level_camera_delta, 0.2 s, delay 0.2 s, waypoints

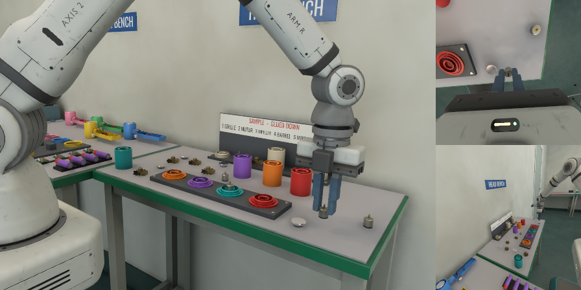R 206 261 593, 0 100 -1, 79 0 -61, 16. Camera 315, 0 24 97, 100 -2 0

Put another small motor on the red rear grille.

R440490560501500500484
